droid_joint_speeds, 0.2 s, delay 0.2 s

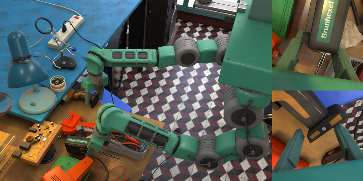R joints -22 42 33 16 150 104 22, 614 32 33, 6 8 -100, -53 -84 -10, 61. L joints 8 -23 58 77 146 109 142, 505 305 42, 36 3 -93, 9 -100 0, 52. Torso joints 78. Base. Camera 74 1093 1204, 22 -70 -68, -94 -34 4

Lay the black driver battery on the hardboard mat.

[0.00, 0.08, -0.09, -0.02, 0.05, -0.04, 0.04, 0.42, 0.00, 0.00, -0.05, -0.01, 0.04, -0.08, 0.04, 0.70, 0.000, 0.000, 0.000, 0.00]
